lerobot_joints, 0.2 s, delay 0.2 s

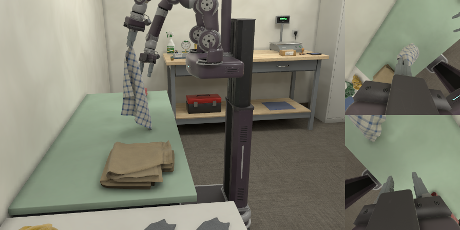R joints 10 -5 62 99 57 22 -124, 391 -173 399, 24 28 -93, 87 -49 8, 52. L joints -14 4 8 109 -2 40 -43, 447 93 610, 31 -6 -95, -81 -53 -23, 2. Torso joints 851. Base. Camera 330 1670 759, -5 -95 -32, -100 6 -2
{"right_j1.pos": 9.6, "right_j2.pos": -5.1, "right_j3.pos": 62.0, "right_j4.pos": 98.9, "right_j5.pos": 56.8, "right_j6.pos": 22.3, "right_j7.pos": -123.9, "right_grip.pos": 55, "left_j1.pos": -14.4, "left_j2.pos": 3.7, "left_j3.pos": 7.9, "left_j4.pos": 109.3, "left_j5.pos": -1.5, "left_j6.pos": 40.4, "left_j7.pos": -43.0, "left_grip.pos": 3, "t1.pos": 851.5, "forward.pos": 0.0, "left.pos": 0.0, "turn_left.pos": 0.0}

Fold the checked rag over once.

{"right_j1.pos": 12.4, "right_j2.pos": -7.9, "right_j3.pos": 67.7, "right_j4.pos": 96.8, "right_j5.pos": 66.3, "right_j6.pos": 25.2, "right_j7.pos": -135.4, "right_grip.pos": 58, "left_j1.pos": -13.7, "left_j2.pos": 5.9, "left_j3.pos": 8.0, "left_j4.pos": 107.7, "left_j5.pos": 0.6, "left_j6.pos": 43.0, "left_j7.pos": -59.4, "left_grip.pos": 2, "t1.pos": 851.6, "forward.pos": 0.1, "left.pos": 0.1, "turn_left.pos": 0.0}
